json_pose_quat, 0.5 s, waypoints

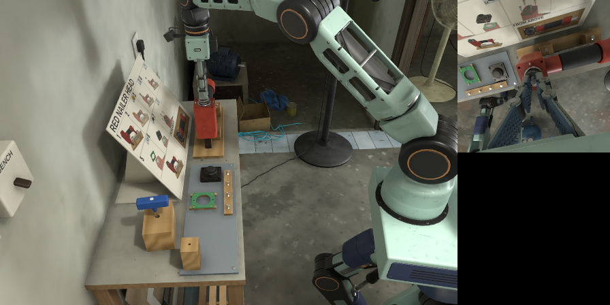R 577 -297 221, 0 0 -100, 20 -98 0, 10. Base. Camera 293 633 783, 17 -75 -64, -98 -19 -4
{"arm": {"position": [0.577, -0.297, 0.221], "rotation": [0.001, 0.995, 0.103, 0.001], "gripper": 0.010}, "base": [0.000, 0.000, 0.000]}

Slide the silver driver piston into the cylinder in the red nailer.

{"arm": {"position": [0.577, -0.298, 0.210], "gripper": 0.000}}
